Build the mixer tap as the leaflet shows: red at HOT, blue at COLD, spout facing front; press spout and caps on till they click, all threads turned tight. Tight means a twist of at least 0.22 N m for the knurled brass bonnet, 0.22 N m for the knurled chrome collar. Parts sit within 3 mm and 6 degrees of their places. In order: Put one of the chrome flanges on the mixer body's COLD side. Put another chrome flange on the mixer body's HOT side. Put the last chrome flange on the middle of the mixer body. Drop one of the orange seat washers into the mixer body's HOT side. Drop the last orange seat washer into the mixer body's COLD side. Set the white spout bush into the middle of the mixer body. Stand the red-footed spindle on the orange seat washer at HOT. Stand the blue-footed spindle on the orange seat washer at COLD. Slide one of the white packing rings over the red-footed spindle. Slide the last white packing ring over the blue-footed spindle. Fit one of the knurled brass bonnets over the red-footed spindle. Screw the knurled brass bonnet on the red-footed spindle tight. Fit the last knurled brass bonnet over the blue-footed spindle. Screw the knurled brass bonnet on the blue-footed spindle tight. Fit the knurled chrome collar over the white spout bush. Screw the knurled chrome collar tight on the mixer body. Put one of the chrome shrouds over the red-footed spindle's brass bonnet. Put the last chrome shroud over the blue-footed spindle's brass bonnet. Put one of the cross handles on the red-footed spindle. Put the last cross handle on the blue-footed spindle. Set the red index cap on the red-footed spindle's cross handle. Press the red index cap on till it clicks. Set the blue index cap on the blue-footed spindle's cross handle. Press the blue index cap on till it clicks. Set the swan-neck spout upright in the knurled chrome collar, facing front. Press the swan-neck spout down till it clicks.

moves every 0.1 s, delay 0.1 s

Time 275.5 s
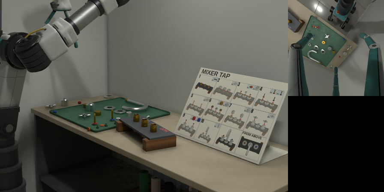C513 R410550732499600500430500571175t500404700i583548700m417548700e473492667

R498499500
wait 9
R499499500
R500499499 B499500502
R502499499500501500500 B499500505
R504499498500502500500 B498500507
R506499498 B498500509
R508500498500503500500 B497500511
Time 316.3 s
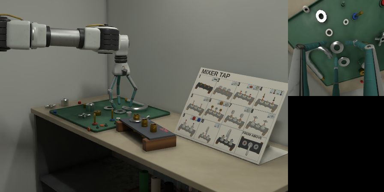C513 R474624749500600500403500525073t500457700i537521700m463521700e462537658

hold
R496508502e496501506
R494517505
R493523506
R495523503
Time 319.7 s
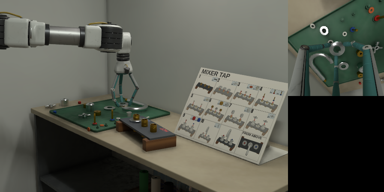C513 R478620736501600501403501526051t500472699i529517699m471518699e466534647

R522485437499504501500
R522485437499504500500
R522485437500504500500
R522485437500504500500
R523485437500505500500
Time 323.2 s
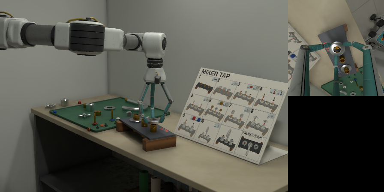C513 R510612647500600500409500541051t500472699i529517699m471518699e456526573

R499508499
R499510500
R499513499i477489494m523488494
R498516500
R498516500
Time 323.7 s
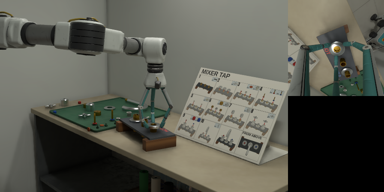C513 R511617646500600499409500541051t500472699i529517699m471518699e456526573

hold
R498505500
hold
hold
hold
Rt500507499i488494498m511494498
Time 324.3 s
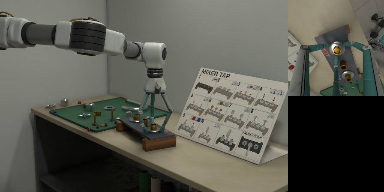C513 R510621646500600500409500541051t500472699i529517699m471518699e456526574

Rt500499500i500500501m500500501
Ri501500500m499500500
Rt500499500i501501500m499501500
Rt500499500i501501500m498501500
Rt500498500i502502500m498502500
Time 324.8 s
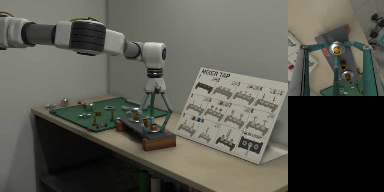C513 R510621646500600500409500541055t500470699i532518700m469518699e456526574

Rt500489500i508505500m492504500
Rt500488500m489506500
Ri505502500m489505500
Ri501500500
Ri499499500
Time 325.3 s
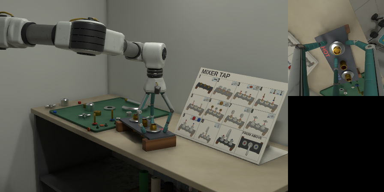C513 R510621646500600500409500541078t500457699i539523700m458524699e456526574

hold
R499492500
R499481500m502499500
R497471505m504498500
R492467513m506497500
R486471528
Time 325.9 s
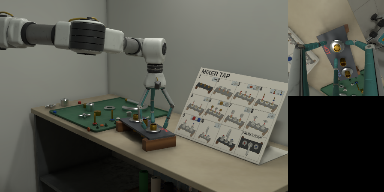C513 R510615647500600500409500541077t500457699i538522700m459523699e456526573

R479481545
R473491558
R471497564
R470498566
R470498566
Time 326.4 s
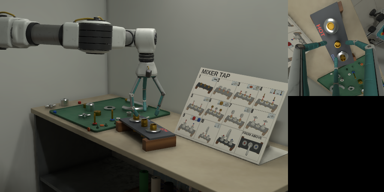C513 R503610664500600499409500541074t500457699i538522700m462522699e461526583

R469500566
R469502565501500500500
R470505565
R470506565e510504556
R470507565
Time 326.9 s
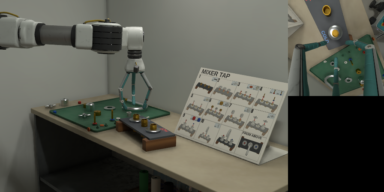C513 R490611695500600500409500541074t500457699i538522700m462522699e468529603

R470506565
R470506565
R470506565
R470507565
R470509564
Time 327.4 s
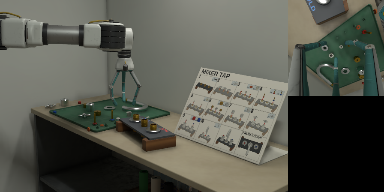C513 R479614720500600500409500541074t500457699i538522700m462522699e469531629

R470512564
R470513564e482508563
R471514564
R471513563
R473512559
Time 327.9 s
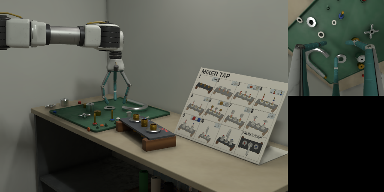C513 R466620750499600499409500541074t500457699i538522700m462522699e463534656

R476511551
R482507536
R489504519
hold
hold
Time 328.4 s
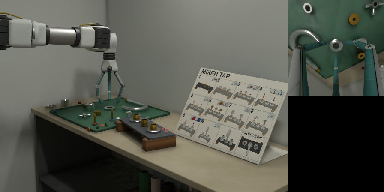C513 R458624767500600499409500541074t500457699i538522700m462522699e453538676

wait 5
R499498499
hold
hold
R499509499
R499519499
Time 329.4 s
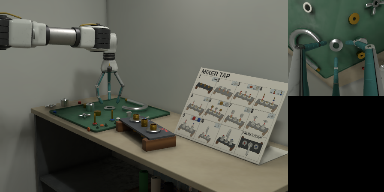C513 R458624767500600500409500541074t500457699i538522700m462522699e453538676

R499525498
R499522499e495510505
R498513499e496506504
Re497501503
hold
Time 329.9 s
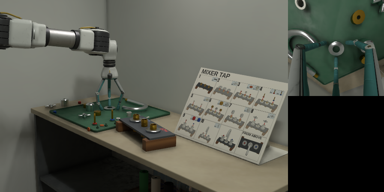C513 R459633767500600500409500541074t500457699i538522700m462522699e452541676

R499499499
Ri499500500
hold
Rt500505500i496498500m504497500
hold
Rt500505500i496497500m504498500
Rt500505500i496497500m504498500
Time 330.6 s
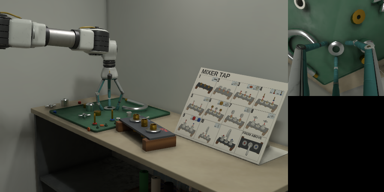C513 R458633767500600500409500541068t500461699i536521699m465520699e452541676

Rt500505500i496497500m504498500
Rt500505500i496498500m504498500
Rt500505500i496498500m504498500
Rt500505500i496498500m504498500
Rt500499500i496498500m499500500
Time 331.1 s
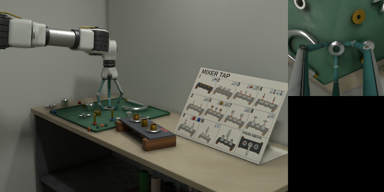C513 R458633767500600500409500541057t500468699i532518699m469518699e452541676

Rt500503499i495497499m505497499
Rt500510497i487493497m513492497
Rt500517496i480489495m521488495
R499493499t500517496i479488494m522487494
R499483497
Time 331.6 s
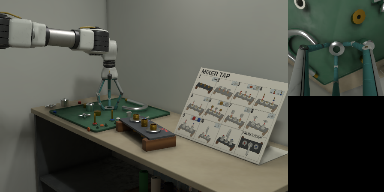C513 R459633767500600500409500541052t500471699i529517699m471517699e452541676

R503474490
R509471477
R516474462
R522478450500501500500
R525480444500502500500
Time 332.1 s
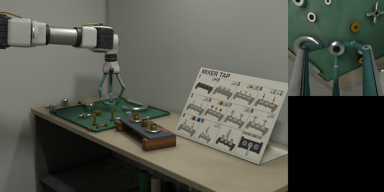C513 R462624759500600500409500541052t500471699i529517699m471517699e457538669

R526481441500503500500
R526482440499504500500e520489444
R526483440499504500500e516490444
R526484440499504500500e513490444
R526486440500504500500
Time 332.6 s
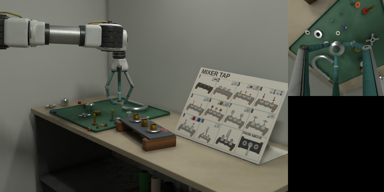C513 R474617735501600500411500546052t500471699i529517699m471517699e467533645

R526488439500504500500
R526489439499505501500
R526489439499505501500
R526490439499504500500
R526490439500504500500i480487494m522488494
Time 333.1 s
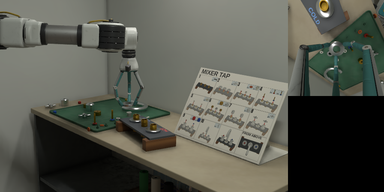C513 R485612709500600500414500551052t500471699i529517699m471517699e469530621

R527490439500504500500
R527490439
R527491440499503500500
R524493444
R520495452499502500500
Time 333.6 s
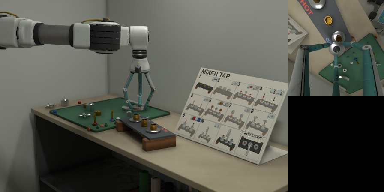C513 R497609684500600500417500555052t500471699i529516699m471517699e467528599

R514496465
Rt500515497i479489494
hold
R500498498
R499498499
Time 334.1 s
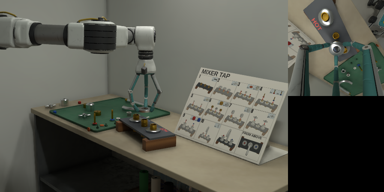C513 R502608673500600500417500556052t500471699i529517699m471517699e464527589

hold
R498499498
R498502490
R498506480
R498508471e492500478
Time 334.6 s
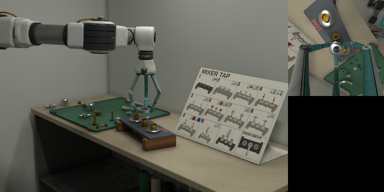C513 R502609671500600499417500556052t500471699i529517699m471517699e463527589

R498509470e491501477
R498509478
R499508489
R498508497
R498509499
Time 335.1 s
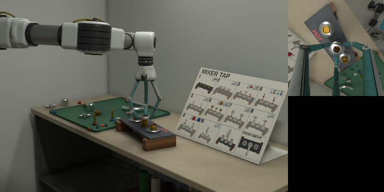C513 R502613663500600500417500556052t500471699i529517699m471517699e460527581

R498511499
R499513499
R499515499
R499515499
R498510500
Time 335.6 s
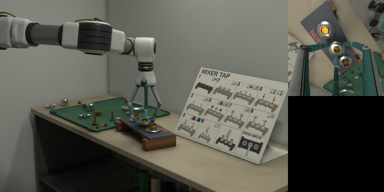C513 R502618662500600499417500556052t500471699i529517699m471517699e461527582

R498505500
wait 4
Rt500511498i484491496m516491496
Rt500504499i494497499m506497499
Rt500499500i501500500m499500500
Rt500499500i501501500m499501500
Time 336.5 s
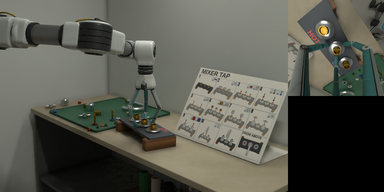C513 R502621663500600500417500556053t500470699i530517699m471518699e461527582

Rt500499500i501501500m498501500
Rt500498500i502501500m498501500
Rt500493500i505503500m495503500
Rt500491500i507504500m492504500
Ri505503500m492504500
Ri502501500
Rm496502500
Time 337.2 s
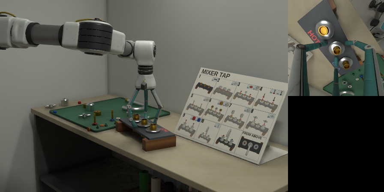C513 R502621663500600500417500556072t500460699i537521699m462522699e461527582

Rm498501501
R499497499
R499488499m500500501
R498478500i499499501
R493468503i499499500m503498500
R485466507500501500500m504497500
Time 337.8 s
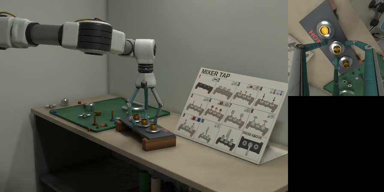C513 R502620662500600500417500556074t500459699i537522699m460523700e461527582

R471474515500504500500i499500500
R457485521500507500500
R446496527500509500500
R443500528500509500500
R448502526500508500500
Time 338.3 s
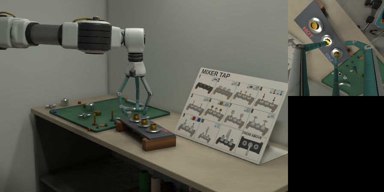C513 R492610668500600500420500560070t500459699i536521700m463521700e461526582

R458502520500506500500
R473502512
R486500506
hold
hold
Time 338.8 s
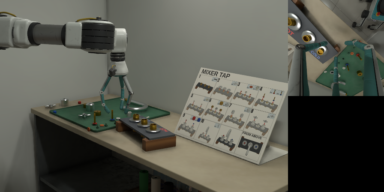C513 R475611677501600499426501567070t500459699i536521700m463521700e463527587

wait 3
Rt500497501i502501500m498502500
Rt500483504i514508503m487508503
Rt500467503i531518503m470518503
Rt500461501i540523500m461523500
Rt500464497i532518497m468518497
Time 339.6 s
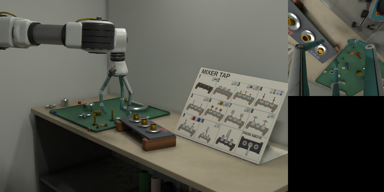C513 R474611677500600500426501567107t500440703i552530703m448530703e463527587

Rm483510496
hold
Rt500498499i501501499
hold
R492502503499501501500t500505500i495497500m505497500
R479509511496502502500t500511500i491494500m510494500
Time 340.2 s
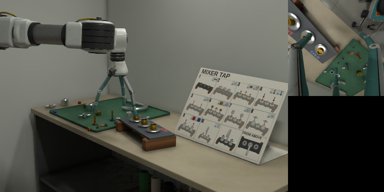C513 R474611677500600500426501567175t500404700i583548700m416548699e463527587

R464517520491505503500t500512500i490494500m510494500
R452523528486507504500t500511500i491495500m510494500
R449524530484508504500t500511500i491495500m510494500e516512568
R453522527486507503500t500511500i491495500m510494500e511510563
R465515519491505502500t500511500i491495500m510494500
